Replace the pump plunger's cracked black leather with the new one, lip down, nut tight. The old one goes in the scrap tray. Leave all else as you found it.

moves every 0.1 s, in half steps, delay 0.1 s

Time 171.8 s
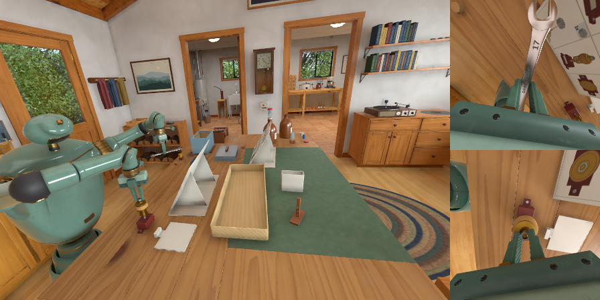C521 R394627429500600501600500500016e355566368 L397609524500600500553500415016e352577574

R499500497499612502500
R499500497497612501500
R497500497497612501500
R497502497499614502500
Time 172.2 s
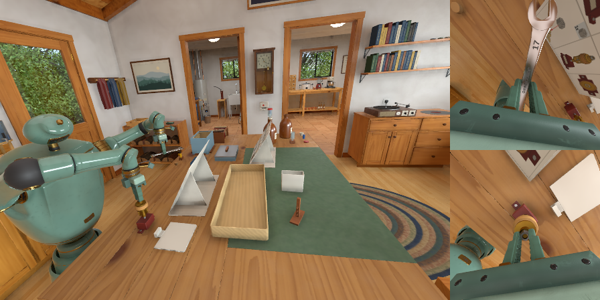C521 R394627429500600501564500423016e352557371 L397609524500600500553500415016e352577574

R497500497499614502500e491474518
R497500497497612501500e496486511
R496500499497612501500e498494506
R496500499500612500500e501500503
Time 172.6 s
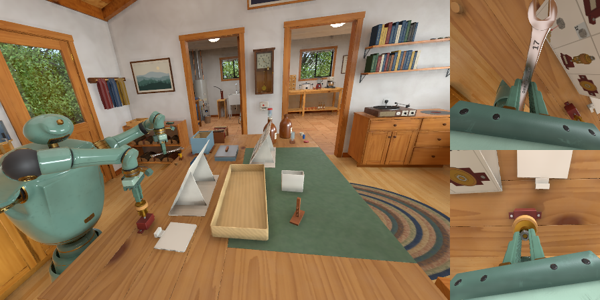C521 R394627429500600500482500402016e351553374 L397609524500600500553500415016e352577574

R496500499500612500500e500500500
R496500499500612500500e503504499
R496500499500604500500
R498500499499564502500
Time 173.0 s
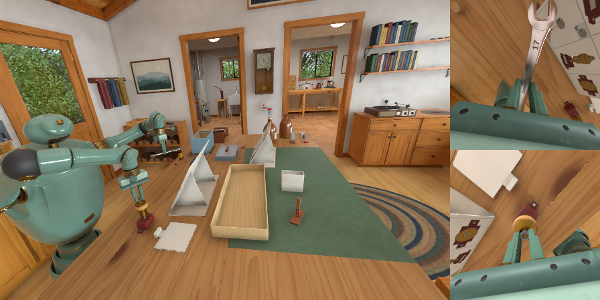C521 R394627429500600500414501448016e350552374 L398609524500600500553500415016e352577574

Re500500504
R498500499500502500500
hold
hold
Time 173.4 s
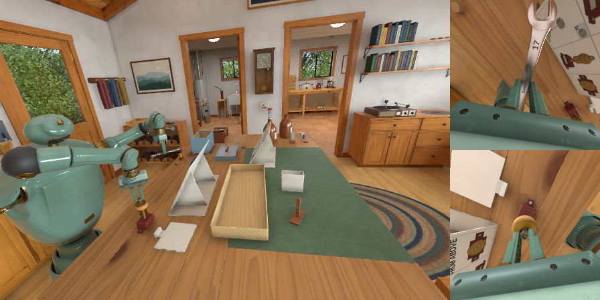C521 R394627429500600500410500456016e350552375 L397609524500600500553500415016e352577574

R498500499500500500517
hold
R498500499
hold
R498498499500492500500
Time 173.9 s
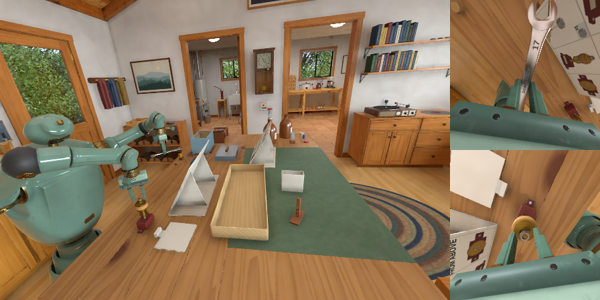C521 R394627428500600500410500456033e350552375 L397609524500600500553500415016e352577574

R498498499500450500500
R497500501500406500500
R500500500500388500500
R500498500500386500500
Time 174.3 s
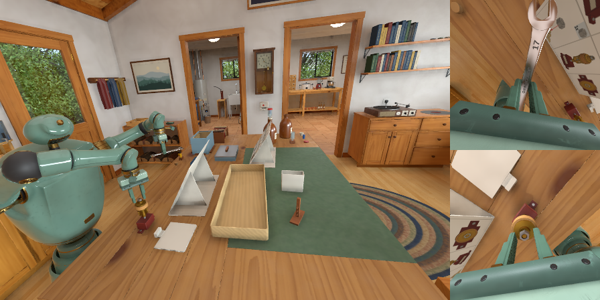C521 R394627428500600500441500419033e353558371 L397609524500600500553500415016e352577574

R500498500500386500500
R498500499500386500500
R498500499500386500500
R500500500500384500500
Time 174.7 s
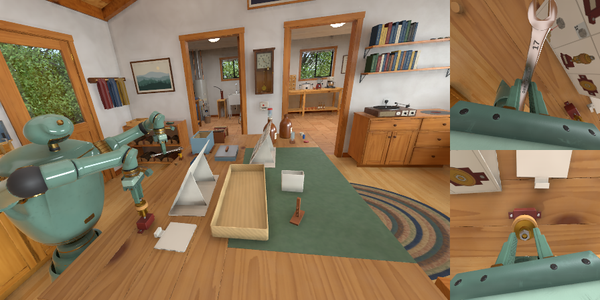C521 R394627428500600500525500403033e355568367 L397609524500600500553500415016e352577574

R497500501500384500500
R497500501500386500500
R498500499500386500500
R500500500500386500500
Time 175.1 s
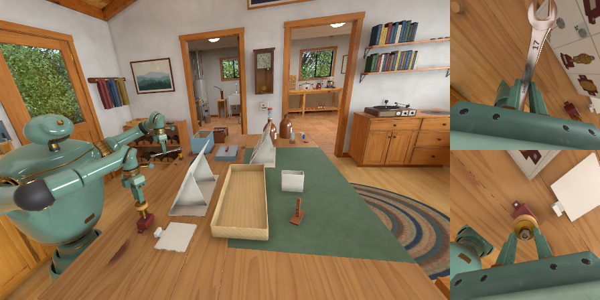C521 R394627428500600500591501459033e358578366 L397609524500600500553500415016e352577574

R500500500501386498500
R497498501501384498500
R497498501500384500500e505546508
R497500501500386500500
